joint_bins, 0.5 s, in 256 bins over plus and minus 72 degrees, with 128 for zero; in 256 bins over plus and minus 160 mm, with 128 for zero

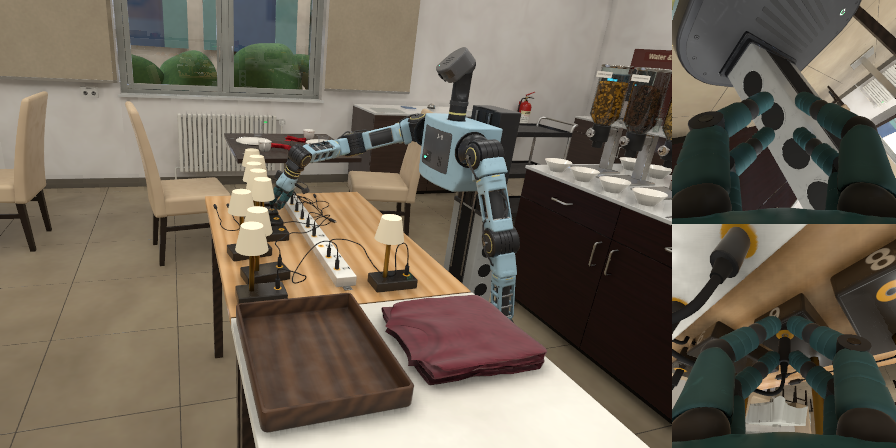R joints 69 22 -71 62 44 -85 -17, 648 -212 859, 31 -26 -91, 58 81 -3, 4, tips 18 -10 131, 19 10 131, -19 11 132, -19 -11 131. L joints -6 33 -97 32 7 51 -146, -26 224 473, -10 -77 -63, 66 -53 53, 17, tips 19 17 131, 19 -17 131, -19 -16 131, -19 17 131. Torso joints 668. Base. Camera 966 1540 1465, -29 -89 -36, -96 28 7

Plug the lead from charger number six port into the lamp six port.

128 126 128 124 129 130 126 9 128 128 128 128 128 128 128 127 127 128 129 127 128 128 128 129 128 128 128 40 128 128 128 128 128 128 128 128 128 128 128 128 128 128 128 128
